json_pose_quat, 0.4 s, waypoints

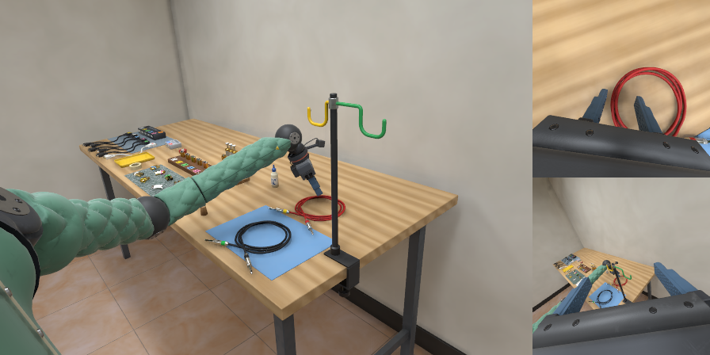R 604 14 627, 58 78 -22, 80 -59 0, 110. L 912 646 45, 37 -20 -91, -47 -88 0, 48. Camera 228 -291 576, 43 82 -38, 87 -49 -8
{"right": {"position": [0.604, 0.014, 0.627], "rotation": [0.282, -0.698, -0.351, -0.557], "gripper": 0.110}, "left": {"position": [0.912, 0.646, 0.045], "rotation": [0.053, 0.947, -0.238, 0.211], "gripper": 0.048}}

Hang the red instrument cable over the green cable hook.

{"right": {"rotation": [0.282, -0.697, -0.350, -0.558]}, "left": {"position": [0.921, 0.644, 0.012]}}
